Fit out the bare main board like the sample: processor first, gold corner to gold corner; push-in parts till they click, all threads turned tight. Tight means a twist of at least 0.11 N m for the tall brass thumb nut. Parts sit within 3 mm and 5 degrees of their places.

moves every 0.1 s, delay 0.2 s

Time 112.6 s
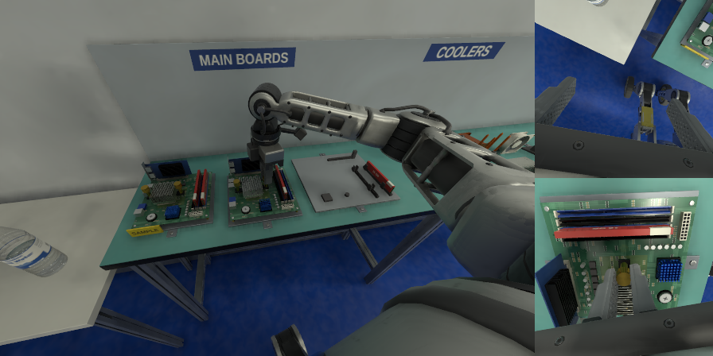C542 R498588346500600500527500404016e567543326 L388546281500600500592500540110e374518216

R499500500500554500500
R499500501500554500500
R499500501500555500500
R499500501500555500500
R499500501500554500500
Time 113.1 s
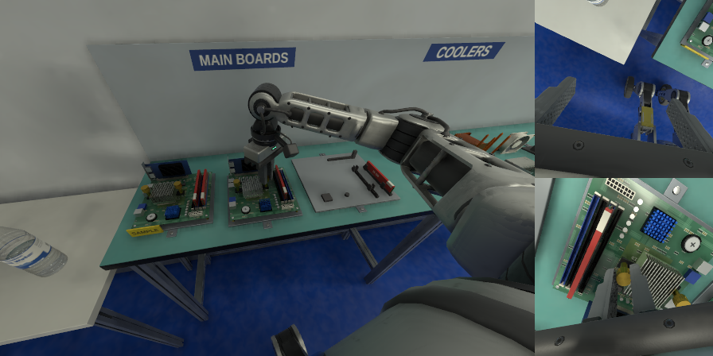C542 R498588345500600500431500428016e567544326 L387546281500600500592500540110e374518216

R500500501500554500500
R500500501500555500500
R500500501500555500500
R500500501500554500500
R500500501500554500500
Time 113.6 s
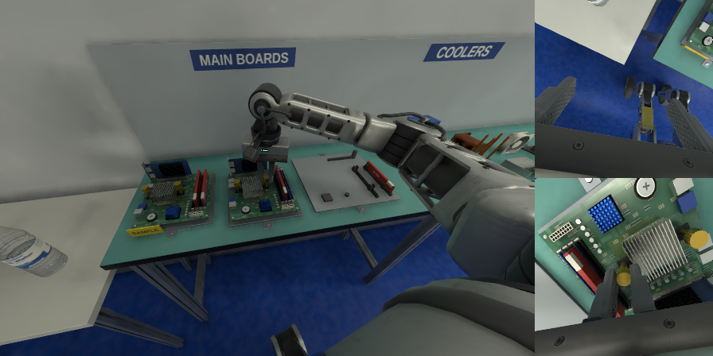C542 R498588345500600499403500524016e566546326 L387546281500600500592500540110e374518216

R500500501500555500500
R500500501500555500500
R500500501500551500500
R500499501500531500500
R501499501500511500500
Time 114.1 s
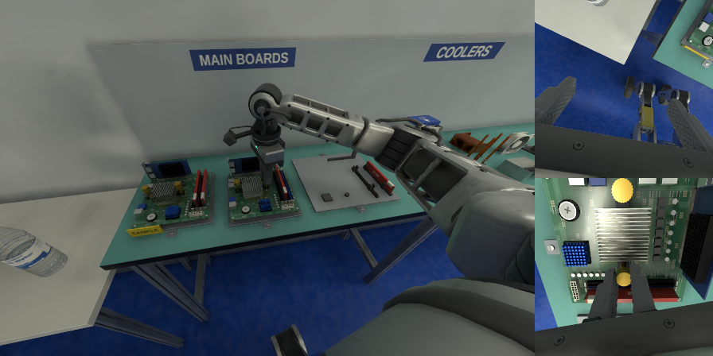C542 R498588345499600500471500596016e566549325 L387546281500600500592500540110e374518216

hold
hold
R500499500500477500510
R500499500500453500509
R501500500500445500500
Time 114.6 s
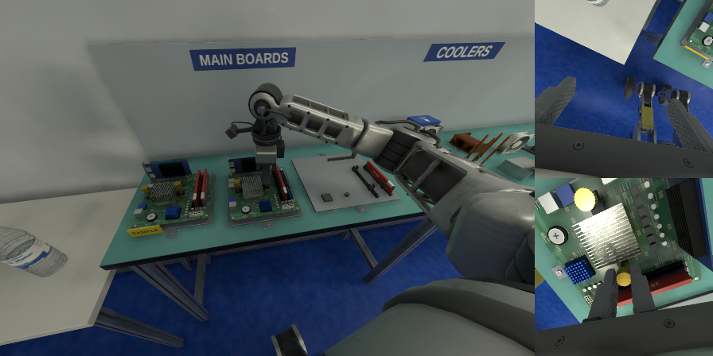C542 R498588345499600500499500600016e566550325 L388546281500600500592500540110e374518216

R500501500500446500500
R500500500500446500500
R500500500500445500500
R500500500500445500500
R500500500501446500500
